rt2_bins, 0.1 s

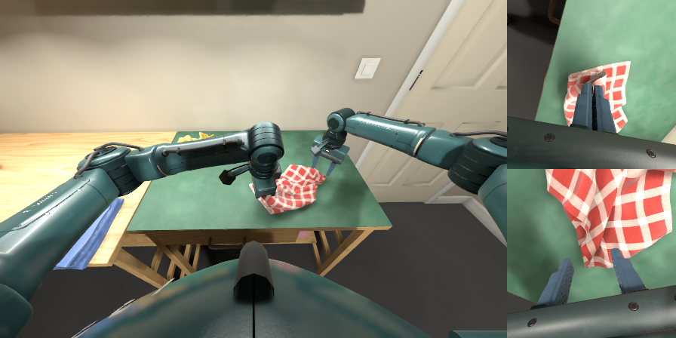R 578 -261 864, 3 -1 -100, 65 76 1, 50. L 422 -16 938, 26 3 -96, 95 17 27, 3. Base. Head 0 45. Camera 110 0 1330, 71 0 -71, 0 -100 0

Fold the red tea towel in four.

0 128 130 129 128 128 132 140 128 128 128 128 128 128 255 128 128 128 128 128
